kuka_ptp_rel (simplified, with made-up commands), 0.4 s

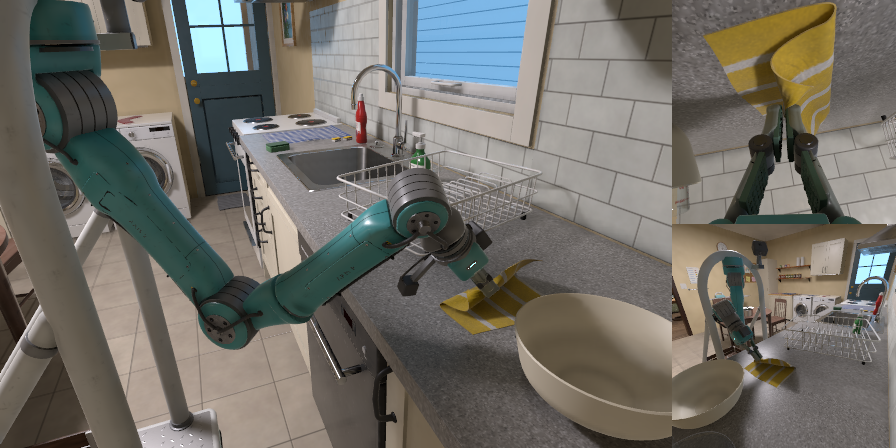R joints 39 33 101 29 -101 -20, 911 -351 967, 64 9 -76, 4 99 14, 2. Camera 499 -804 1339, 29 87 -41, 94 -34 -4

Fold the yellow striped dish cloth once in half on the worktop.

PTP_REL {A1 2.29, A2 -2.35, A3 -0.49, A4 -1.00, A5 2.64, A6 -2.27}
GRIP(5.6)
